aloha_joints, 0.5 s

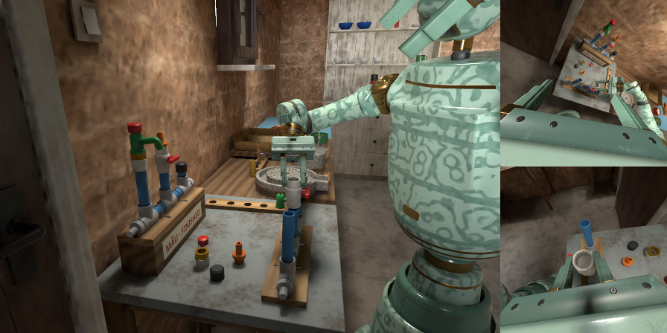R joints 66 44 -58 121 97 -71 -165, 469 -48 971, 21 70 -68, 95 -30 -2, 35. L joints 115 61 -48 110 -109 117 9, 436 237 1285, 48 -48 -73, -32 -87 36, 110. Torso joints 277. Base. Camera 728 627 1242, -21 -93 -31, -98 22 -1
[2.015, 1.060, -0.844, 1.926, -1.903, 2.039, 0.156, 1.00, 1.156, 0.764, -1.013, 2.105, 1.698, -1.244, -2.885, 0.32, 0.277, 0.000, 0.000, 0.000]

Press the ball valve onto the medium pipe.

[2.014, 1.060, -0.844, 1.926, -1.903, 2.039, 0.156, 1.00, 1.140, 0.763, -1.020, 2.113, 1.662, -1.237, -2.878, 0.23, 0.277, 0.000, 0.000, 0.000]
